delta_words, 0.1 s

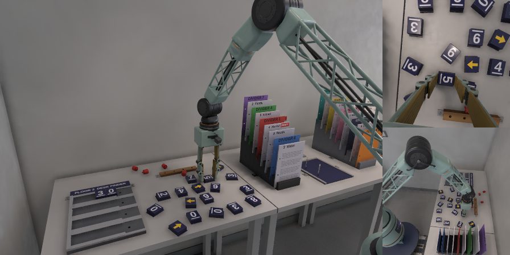R 83 607 1108, 0 100 0, -93 0 -37, 59. Base. Camera 639, 0 31 95, 100 0 0

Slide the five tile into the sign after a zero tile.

R right 0 close 40
